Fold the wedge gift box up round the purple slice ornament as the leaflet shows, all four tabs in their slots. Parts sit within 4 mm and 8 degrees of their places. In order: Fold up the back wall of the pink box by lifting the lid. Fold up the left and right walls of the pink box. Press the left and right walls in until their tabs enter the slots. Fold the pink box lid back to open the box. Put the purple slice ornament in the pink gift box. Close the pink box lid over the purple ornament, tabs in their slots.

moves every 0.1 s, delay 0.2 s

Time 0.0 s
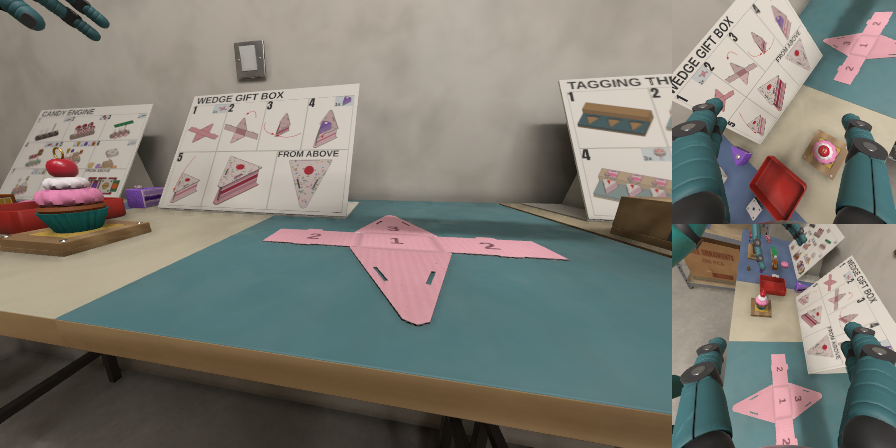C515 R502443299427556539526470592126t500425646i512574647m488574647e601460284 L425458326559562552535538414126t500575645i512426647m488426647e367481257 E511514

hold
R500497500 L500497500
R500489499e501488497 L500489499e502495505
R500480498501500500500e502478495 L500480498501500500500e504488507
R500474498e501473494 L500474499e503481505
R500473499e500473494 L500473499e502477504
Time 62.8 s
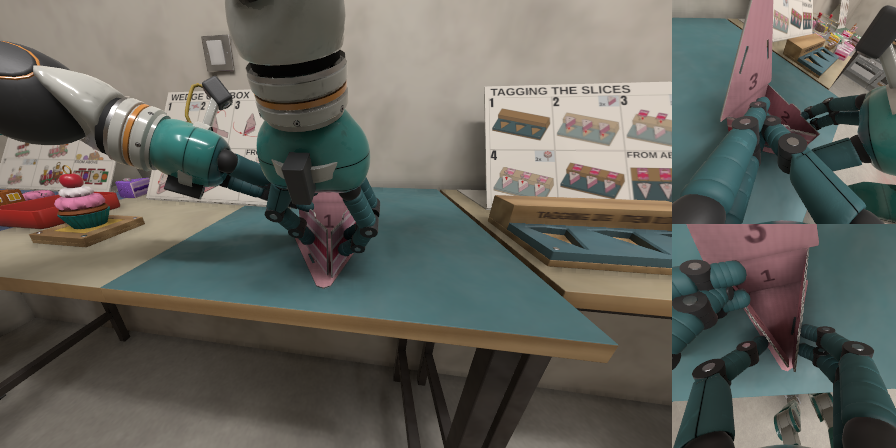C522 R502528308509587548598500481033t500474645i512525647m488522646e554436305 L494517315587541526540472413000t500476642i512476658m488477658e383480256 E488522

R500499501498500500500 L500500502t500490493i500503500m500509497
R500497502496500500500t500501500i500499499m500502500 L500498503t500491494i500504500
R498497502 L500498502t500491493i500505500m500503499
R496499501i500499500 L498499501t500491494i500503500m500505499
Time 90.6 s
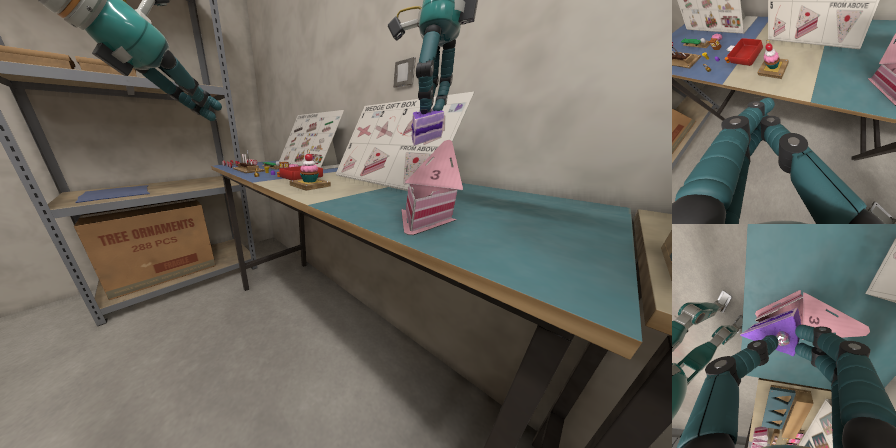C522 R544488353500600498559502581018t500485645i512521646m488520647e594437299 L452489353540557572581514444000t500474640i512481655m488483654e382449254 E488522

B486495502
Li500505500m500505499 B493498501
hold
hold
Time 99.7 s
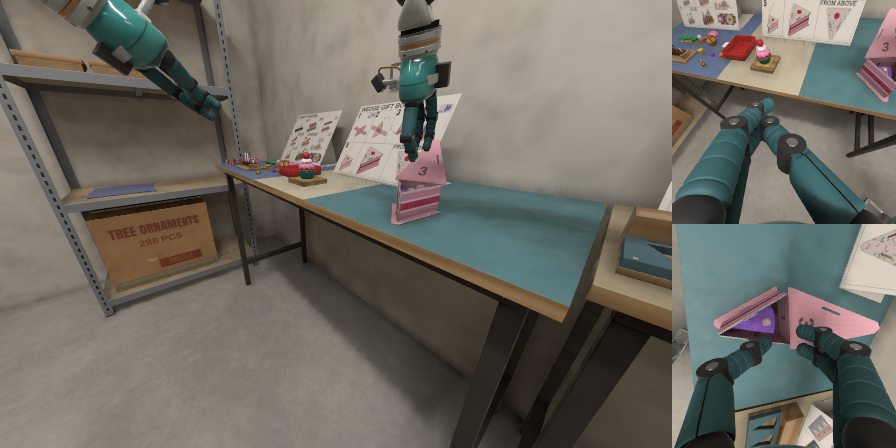C522 R544505361522593530555463574027t500478645i512521646m488522646e592440301 L453489353540557572581514444000t500474640i512481655m488482654e382449253 E488522

hold
Lt500496497i500506498m500503498
R500500500 Lt500503501i500502500m500498499
Lt500527512i500484502m500481500
Lt500558516i500464500m500460498
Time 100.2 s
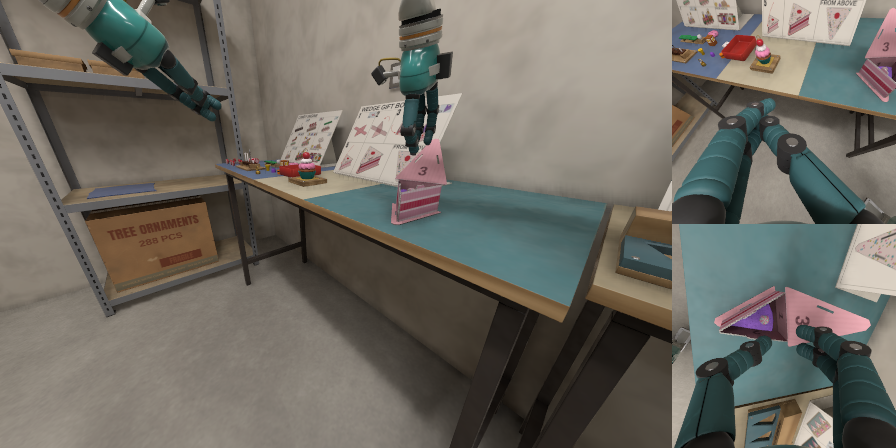C522 R544504361522593530555463574027t500478645i512521646m488522646e592439301 L452489353540558571581514444000t500474640i512482654m488482655e382449253 E488522

Lt500589511i500449496m500446494
Lt500584502i500449492m500450491
Lt500548492i500471492m500473492
Li500486494m500489495
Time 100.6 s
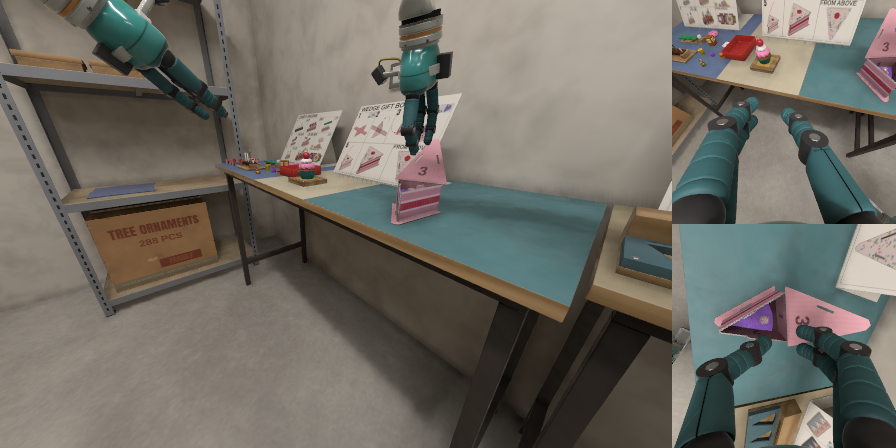C522 R544503361522593530555463574027t500478645i512521646m488522646e592439301 L452489353540558571581514444054t500523656i512453656m488450654e382449253 E488522

Lt500512494i500493496m500497498
Lt500507496i500500498m500501499
L501503498t500496499i500509499m500510500
R500500500499500501500 L502507494500501499500t500490500i500512498m500512500
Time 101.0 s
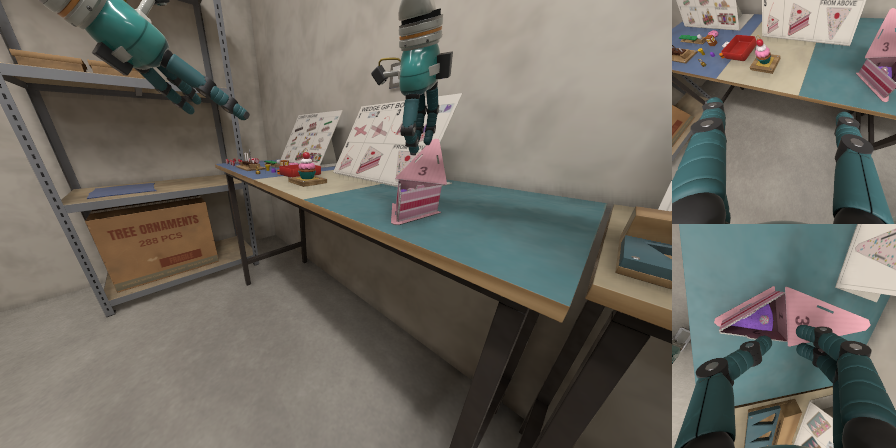C522 R544503361522593530555463574027t500478645i512521646m488522646e592439301 L453489353540557571581514444126t500571648i512425648m488424646e382449253 E488522

R500501501497500502500 L503515487500501497500i500508498m500512500
R500501501495500503500 L505524480500502496500t500493499i500508499m500512500
R500501501494500504500 L512532476500502495500t500495499i500511500m500512500
R501500501494500505500 L521535476499502495500t500494499i500511500m500512500
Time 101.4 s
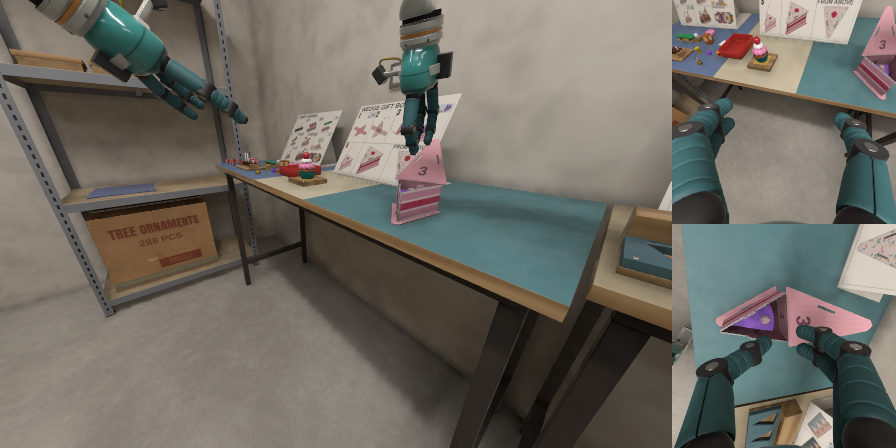C522 R544504361521594528556465575027t500478645i512521646m488522646e592439301 L453492350541557571581512443111t500565647i512437647m488437646e381451252 E488522

R501501501495500504500 L533533481499503495500t500493499i500511500m500513500
R501501501496500503500 L543528488500502496500t500492499i500511500m500513500
L548523494499501497500t500492500i500512500m500513500e518531526
Re499497499 L550519497499501498500t500492500i500512500m500512500e524528529
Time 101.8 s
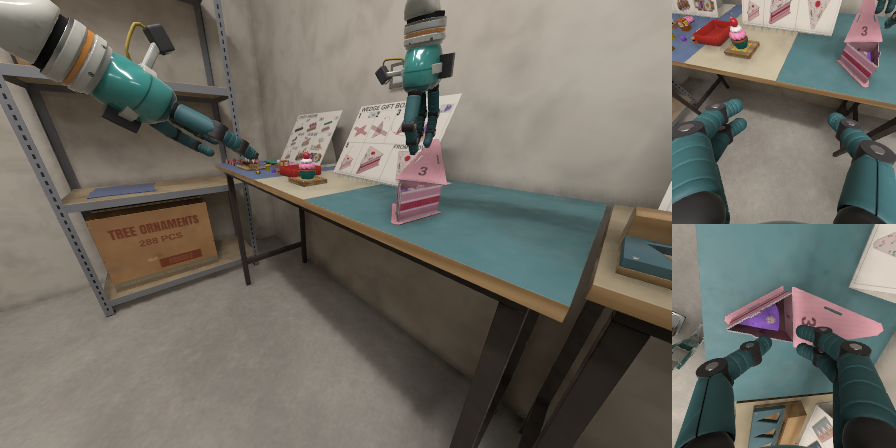C522 R544504361515597520558475578027t500478645i512521646m488522646e592441301 L462507340548554569580506440090t500557646i512449647m488451646e379461252 E488522

L552517500500501499500t500491500i500511500m500505500e529528530
L553515502500501499500t500491500i500505500m500504500
L552514503499501499500t500491500i500504500
L552514503t500490500
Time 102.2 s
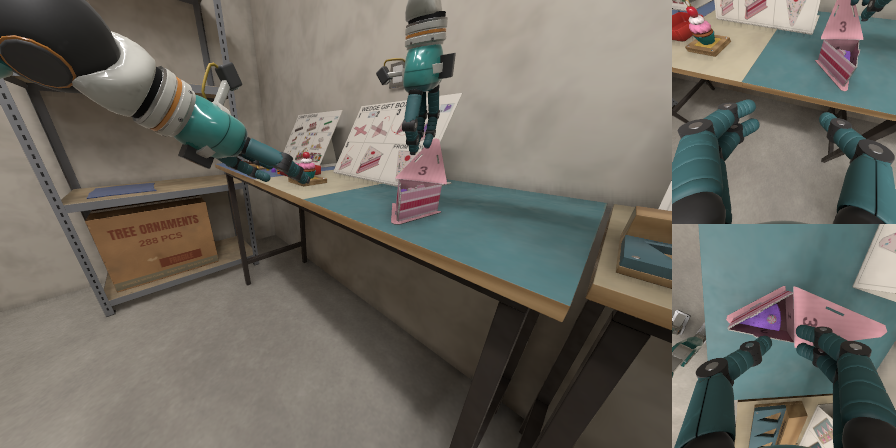C522 R544504361513597518558477578027t500478645i512521646m488522646e592440301 L484515338551553568579503438067t500548646i512463647m488465646e389474264 E488522

L552513504t500497500i500505500m500504500
L553512504500501499500t500491499i500510499m500509499e545517521
L549511503t500497500i500502500m500501500e542513517
L543511502500500499500i500498500m500497500e539512513
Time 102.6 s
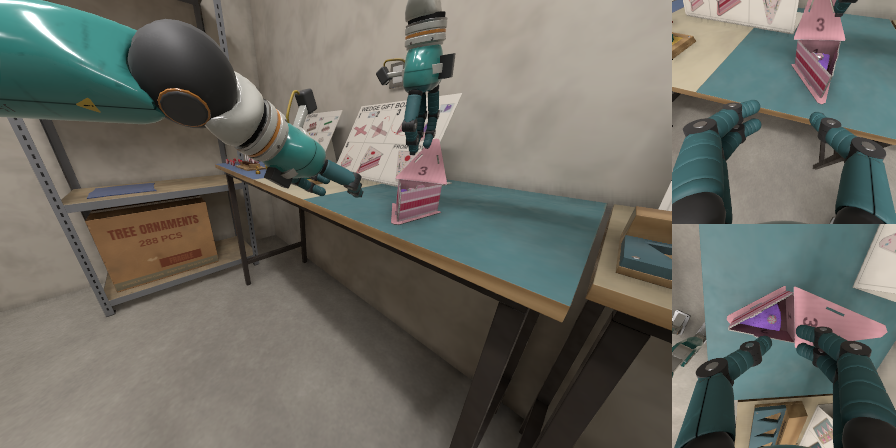C522 R544504361513597518558477578027t500478645i512521646m488522646e592440301 L508522340552553567578502438053t500537646i512467647m488467646e407485275 E488522

L532509502e530509508
L521505501i500497500e520505504
L511503500m500499500e510503502
L504502500499501500500e503502501
